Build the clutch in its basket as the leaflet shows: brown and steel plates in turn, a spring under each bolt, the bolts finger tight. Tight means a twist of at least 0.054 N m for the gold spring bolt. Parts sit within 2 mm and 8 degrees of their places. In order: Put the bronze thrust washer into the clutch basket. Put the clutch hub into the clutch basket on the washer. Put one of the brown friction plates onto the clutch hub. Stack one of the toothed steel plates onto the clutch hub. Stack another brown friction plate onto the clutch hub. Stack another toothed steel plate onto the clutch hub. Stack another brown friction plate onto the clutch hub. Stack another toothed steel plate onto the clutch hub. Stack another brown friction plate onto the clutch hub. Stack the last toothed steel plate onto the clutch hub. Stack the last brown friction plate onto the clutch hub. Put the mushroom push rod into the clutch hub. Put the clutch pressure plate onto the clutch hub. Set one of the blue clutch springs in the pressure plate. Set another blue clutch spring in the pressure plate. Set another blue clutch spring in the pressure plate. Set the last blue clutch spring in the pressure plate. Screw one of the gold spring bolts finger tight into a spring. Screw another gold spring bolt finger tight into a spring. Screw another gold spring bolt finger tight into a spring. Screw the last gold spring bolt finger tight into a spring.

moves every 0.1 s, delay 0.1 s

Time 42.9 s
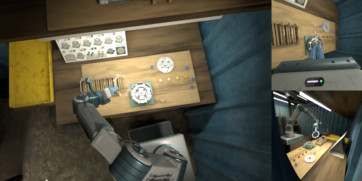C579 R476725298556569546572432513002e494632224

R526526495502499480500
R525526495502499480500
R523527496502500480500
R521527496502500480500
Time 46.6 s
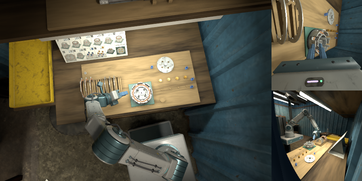C579 R485754298568567532564426519012e479648237

R494495511494504518500
R494495511494504518500
R493495512494504518500
R493495513494505518500
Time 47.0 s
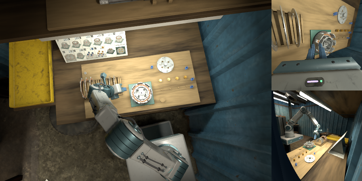C579 R482752303549585521582447521012e490641242

R493495512494505517500
R494494512494504518500
R494494513494504518500
R494494513494504518500
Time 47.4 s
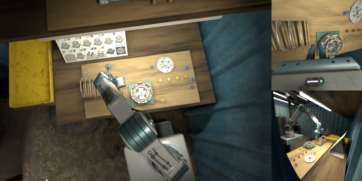C579 R479749308527596511594472519012e501637247

R493495512493504518500
R493495511494504516500
R495496509496503512500
R497499505498502507500
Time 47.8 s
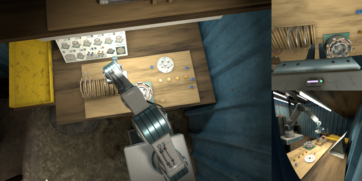C579 R476747313504600502599496514012e511636253

hold
hold
hold
R492500499
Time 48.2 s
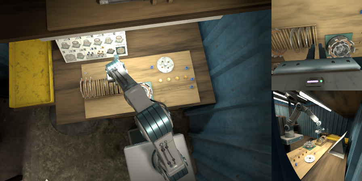C579 R475747314500600500599500513012e513636255

R483501498
R479506498499500501500
R481511498
R489513499
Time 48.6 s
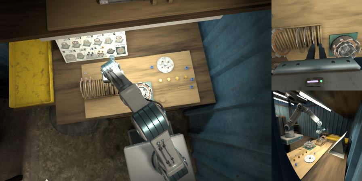C579 R469748313499600500599501513012e510638255

R496513499
R500508500
hold
hold
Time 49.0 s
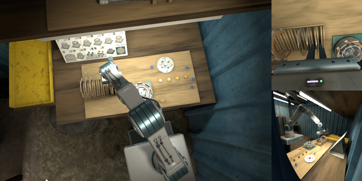C579 R467752313499600500599501513012e508641258

R500500499500499500488
hold
R500498500
R500489500
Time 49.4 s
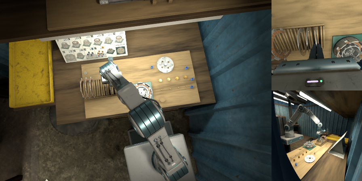C579 R467752313499600500599501514001e508640257

R500477500500500499500
R501469500501500497500
R503468499503498494500
R508472496505496489500
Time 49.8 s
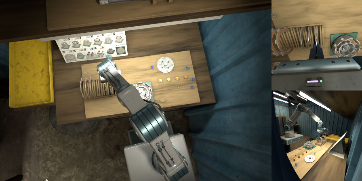C579 R467743313502600501599498514001e509638254

R512476491506495485500
R515480487507495483500
R517484485507495483500
R519488483507495483500
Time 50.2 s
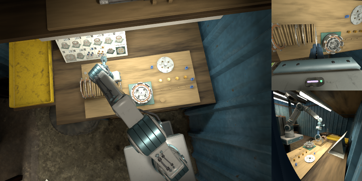C579 R472733309522597511595476520001e507633245

R520491482507495483500
R520493482507494482500
R521495482507494482500
R520499482507495483500
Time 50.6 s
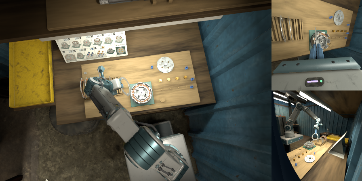C579 R481730302544587523584451524001e505630237

R520502483507495483500
R520505484507495483500
R519508485507495483500
R518512488507494483500
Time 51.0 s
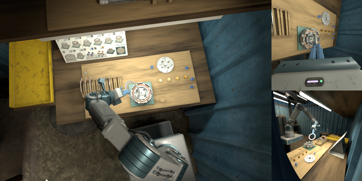C579 R490731295561571535568430523001e502630231

R516515490507494483500
R514518493507495483500
R512519496507495484500
R510520499507494484500
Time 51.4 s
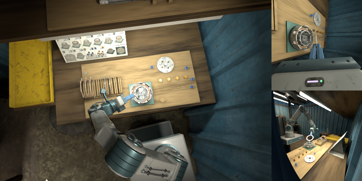C579 R497739291574547548544412519001e488638230

R508521501507494483500
R506521503507495483500
R504521505507495484500
R503517505505496488500
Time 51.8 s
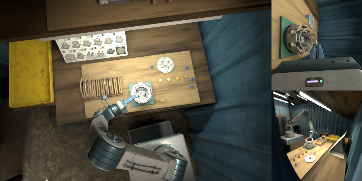C579 R500748292578523558520403511001e472653232

R501511503504497492500
R501505501502498496500
hold
R500500500
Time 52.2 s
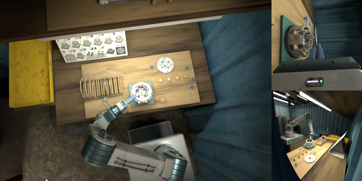C579 R500751293578515561512401509001e467660232

hold
R500501500
R501508500501501499500
R501515501
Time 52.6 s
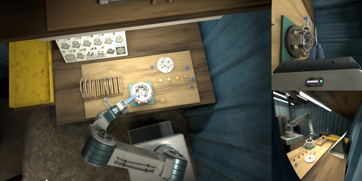C579 R500752293578514561512401508001e466661232

R500517501
R500514500
R501508500
R500503500
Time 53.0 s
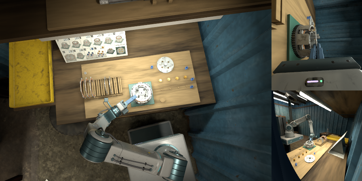C579 R500758293578514560511401508001e463666234

R500500500
hold
R500500500500500500511
R500500500
hold
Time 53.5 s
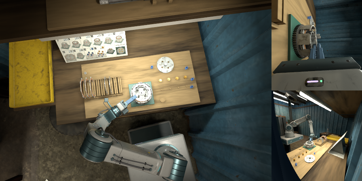C579 R500758293578514560512401508013e463667234

hold
R499499499
R491498493
R482497487500500502500
R477496488499501508500
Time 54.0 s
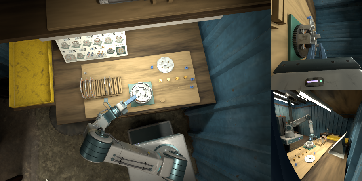C579 R498758292579514560512401508012e463667233

R477496493498502514500
R478495499497502518500
R477495501497502519500
R476494504497502519500
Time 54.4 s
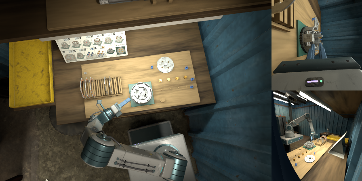C579 R489756289576529558529405510012e467659231

R477494505496502518500
R477493506496501518500
R477493507497502519500
R477493508497502519500
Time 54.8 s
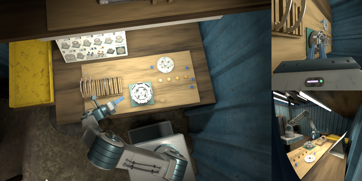C579 R479754291566551554553416514012e476649232

R476493508497502519500
R476492508497501519500
R476492508496501519500
R476493508496502519500
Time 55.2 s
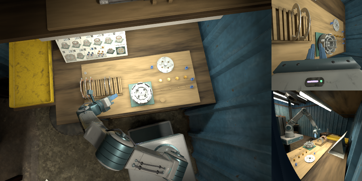C579 R469750294551570550574435515012e484642233

R476493509497502518500
R476492509497502518500
R476491508497501519500
R477491509497501519500
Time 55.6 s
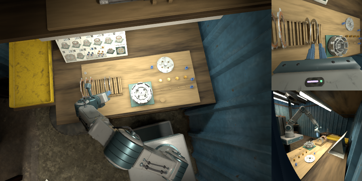C579 R457747298529585545591461515012e493637235

R476492509497502519500
R475492509496502519500
R476493509497501518500
R481495507498501514500
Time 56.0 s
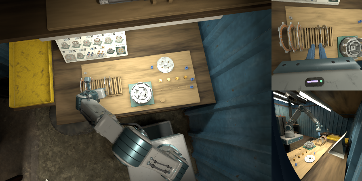C579 R448744301508591541598485514012e497635237

R487496505498501510500
R493498502
R498499501500500502500
hold
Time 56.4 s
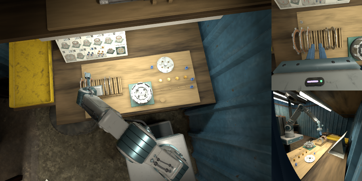C579 R442742303495592538599500513012e500634240

hold
R490502501
R480506501
R478513501
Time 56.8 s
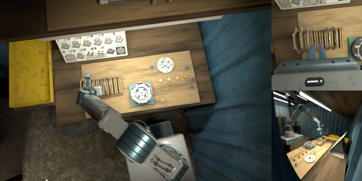C579 R440742304494592539599500513012e499635240

R485518501500500501500
R493519501
R498517500
R500510499
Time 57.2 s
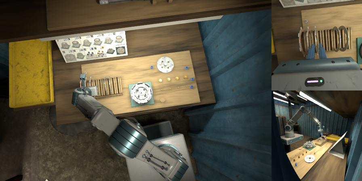C579 R433749304494592538599501513012e491641242

hold
R501500500
R500500500500500500487
hold
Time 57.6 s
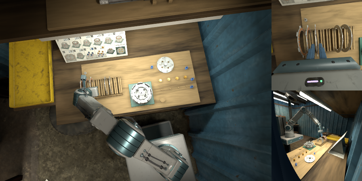C579 R433751304494592538599501513012e491641242

hold
hold
R500498500
R500487500
R500475501500500499500
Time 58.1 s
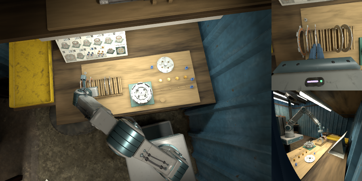C579 R433751304494592538599501513002e491641242

R502465500500500496500
R504461500501500492500
R508458500502500487500
R511457499502499483500
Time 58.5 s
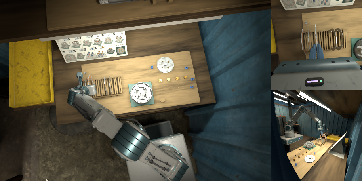C579 R434738304499592539599495514002e495637240

R519459498502499480500
R527463497502500479500
R536472495502500479500
R543484494502500480500
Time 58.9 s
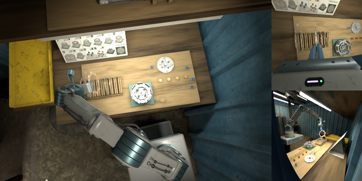C579 R442721303522588541594469514002e496635236

R546496493503500480500
R546506493503500479500
R544513493502499479500
R543518494502500480500
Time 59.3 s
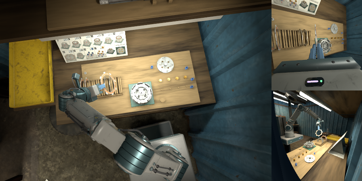C579 R460718300546577545581443513002e497633232

R541521494502500480500
R538523494502500480500
R536525494502499480500e482515509
R534527494502499480500
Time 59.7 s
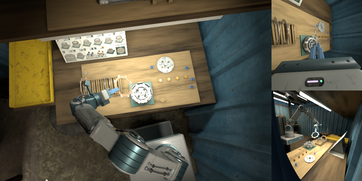C579 R477727298566559547561422511002e493636233

R532529494502500480500
R529530495502500480500
R526532495502499481500
R523532496502499482500
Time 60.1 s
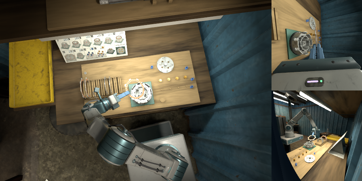C579 R491739295580535549536407509002e482645237

R516526497502500485500
R510519498501500489500
R505510499
hold
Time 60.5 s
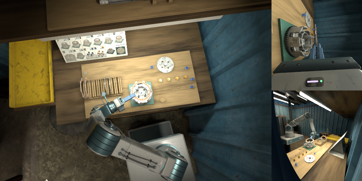C579 R498750294585516550514401507002e470660241

hold
R500509500
R501517500
R501518500500499499500
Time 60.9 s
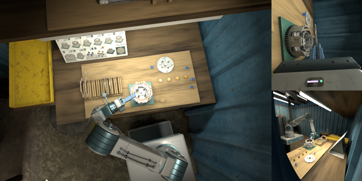C579 R499753294585515550513401507002e468664242

R501514500
R500508499499500500500
hold
R500500500
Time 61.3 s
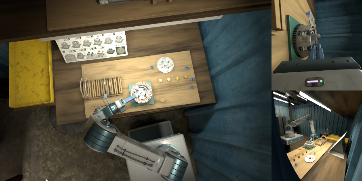C579 R499758294585515550512401508002e467667242

hold
R500500500500500500510
hold
hold
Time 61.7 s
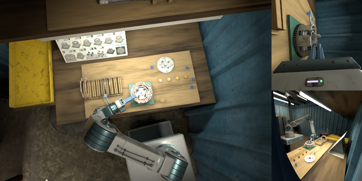C579 R499758294585515550513401508013e467667243

hold
R499500499
R490498494
R481497490500500502500
R479496492498502507500
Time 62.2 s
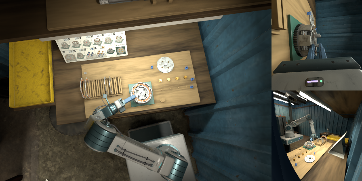C579 R497758293585515550513401508012e466667242

R483497497496504513500
R487497503494504517500
R488497506494504518500
R489496508494505518500
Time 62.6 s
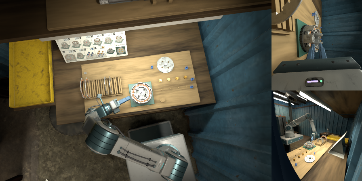C579 R489756292582534545532406513012e473657242

R489496510494505518500
R490495511494504518500
R490495511494504518500
R490495511493504518500
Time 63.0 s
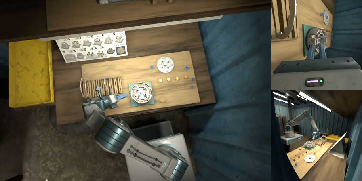C579 R484755295575556537553417517012e481651244

R490495511493504518500
R490495511494504518500
R491495512494505518500
R491495512494505518500
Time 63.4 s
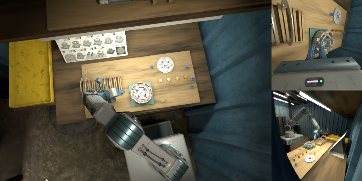C579 R480753300559576527574436520012e491644248

R491495512494504518500
R490494512494504518500
R490494512494504518500
R490494512494504518500
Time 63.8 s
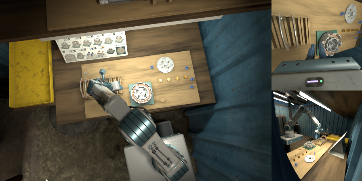C579 R476750305539591516589459520012e501639251

R490495512493504518500
R490495512493505518500
R490495512494505517500
R492495510496503514500
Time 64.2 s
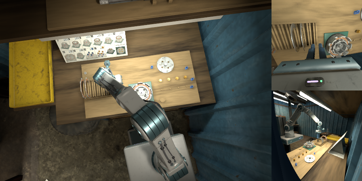C579 R471748310514599505597485516012e511638256

R494497507497502510500
hold
R499500501
hold
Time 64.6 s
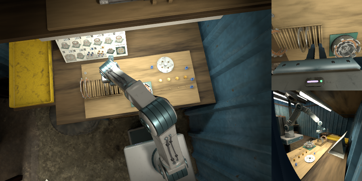C579 R469746313500600501599500513012e516638259

hold
R492501499
R483502498499500500500
R479507498
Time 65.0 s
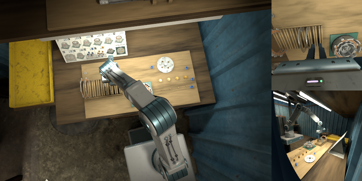C579 R468747313500600501599500513012e516639259

R481511499
R489513499
R496512499
R500508499
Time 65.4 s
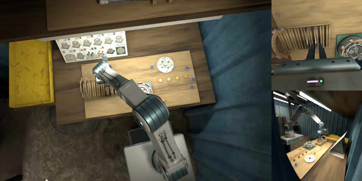C579 R460750312500600500599500513012e511642262

hold
R500500500
R500500500500500501488
hold
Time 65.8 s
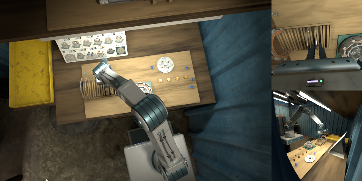C579 R460753312500600500599500513012e510643262

R501500501500500500500
hold
R500498500
R500488500
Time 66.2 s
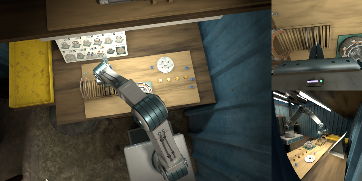C579 R460753312499600500599501513001e510643262

R500477500
R502470499501499497500
R505470497502498494500
R511474493505496489500
